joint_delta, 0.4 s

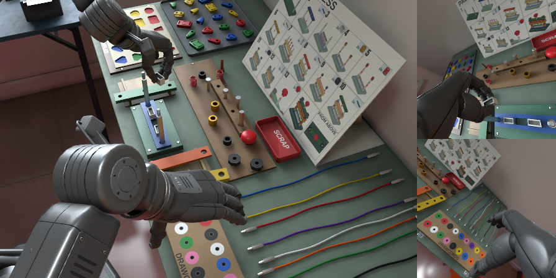R joints 126 73 -94 128 -96 74 -137, 438 -256 246, 0 0 -100, 97 25 0, 96, tips 15 -12 123, 21 106 124, 4 106 125, -13 107 122, -28 104 102. L joints 121 48 -113 126 62 -88 110, 476 216 138, 0 0 -100, -86 -50 0, 9, tips 15 -34 124, 24 -58 126, 6 -59 125, -10 -42 56, -22 -42 51. Torso joints 174. Camera 377 -574 784, 18 64 -74, 96 -28 -1

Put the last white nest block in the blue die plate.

R499500500500499500500500 L499522493560458586397491t502484495i498509497m500507497r500500500l501501501
